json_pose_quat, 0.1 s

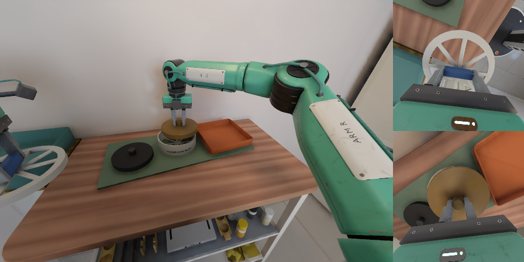R 698 -64 121, 0 0 -100, -22 -98 0, 28. L 454 329 189, 0 -1 -100, -96 -29 0, 66. Base. Camera 143 -17 418, 83 -18 -52, -21 -98 0
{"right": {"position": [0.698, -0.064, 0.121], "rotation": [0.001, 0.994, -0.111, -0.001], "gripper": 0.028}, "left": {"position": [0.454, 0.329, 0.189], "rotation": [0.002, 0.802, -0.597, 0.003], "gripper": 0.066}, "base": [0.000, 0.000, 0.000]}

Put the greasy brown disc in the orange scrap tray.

{"right": {"position": [0.700, -0.116, 0.128], "gripper": 0.000}, "left": {"gripper": 0.057}}
